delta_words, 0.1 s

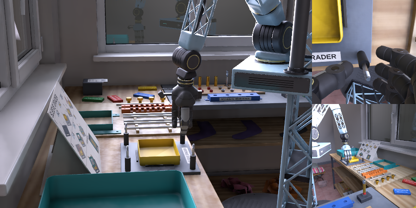R 109 541 1571, -2 99 15, -4 -15 99, 34, tips 0 -30 176, 30 27 178, 0 28 178, -30 27 178. Base. Camera 627, 0 28 96, 100 0 0

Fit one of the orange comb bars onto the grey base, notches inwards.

R up 40 away 1t500500500i500500500m500500500r500499500
